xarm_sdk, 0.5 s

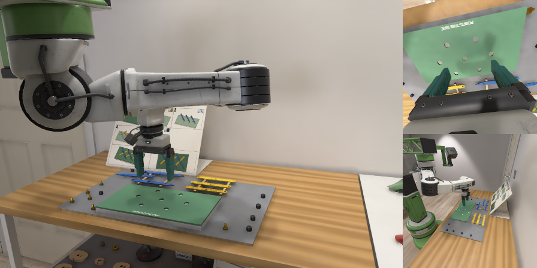R 670 49 108, 0 0 -100, -8 100 0, 94. Base. Camera -76 -484 461, 87 43 -25, 44 -90 -4
arm.set_servo_cartesian([669.7, 49.2, 107.6, 179.9, 0.2, -175.4])
arm.set_gripper_position(850)
base.move(0.0, 0.0, 0.0)

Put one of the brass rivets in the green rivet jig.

arm.set_servo_cartesian([662.2, 138.6, 96.6, 179.9, 0.2, -175.4])
arm.set_gripper_position(403)
base.move(0.1, -0.1, 0.0)
